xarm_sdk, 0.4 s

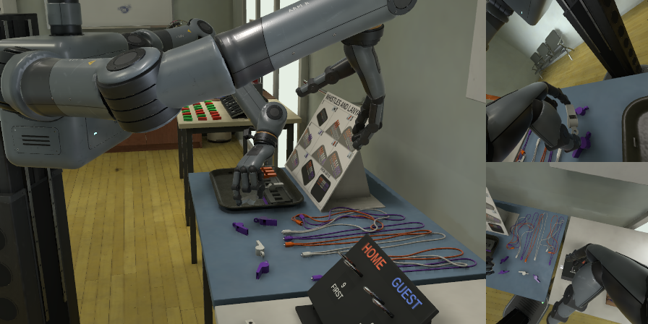R 589 -137 385, -62 24 -74, 78 15 -61, 96, tips 17 -13 122, 29 106 123, 6 107 125, -18 107 121. L 388 235 79, 11 -14 -98, 45 89 -8, 39, tips 16 -9 124, 27 -85 125, 6 -44 71, -13 -41 63. Base. Camera 597 -975 558, -18 94 -30, 98 18 -1
right.set_servo_cartesian([588.9, -137.4, 385.1, -140.8, -16.1, 87.9])
right.set_gripper_position(850)
right.move_thumb(16.8, -12.7, 121.9)
right.move_index(29.1, 106.0, 123.5)
right.move_middle(5.6, 106.9, 124.6)
right.move_ring(-18.0, 106.8, 121.1)
left.set_servo_cartesian([388.0, 234.6, 79.0, -175.4, 9.2, 154.1])
left.set_gripper_position(348)
left.move_thumb(15.9, -8.7, 123.7)
left.move_index(27.0, -84.9, 125.2)
left.move_middle(5.6, -44.0, 71.3)
left.move_ring(-13.3, -41.1, 62.7)
base.move(0.0, 0.0, 0.0)

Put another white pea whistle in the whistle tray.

right.set_servo_cartesian([589.0, -137.5, 384.8, -140.8, -16.0, 87.9])
right.move_thumb(16.8, -12.6, 122.0)
right.move_index(29.1, 105.9, 123.5)
left.set_servo_cartesian([391.2, 289.8, 79.5, -176.0, -0.6, 186.1])
left.set_gripper_position(328)
left.move_thumb(16.9, -9.7, 123.7)
left.move_index(27.0, -83.8, 125.3)
left.move_middle(5.6, -44.0, 71.2)
left.move_ring(-13.2, -41.1, 62.7)
base.move(0.0, 0.1, 0.0)
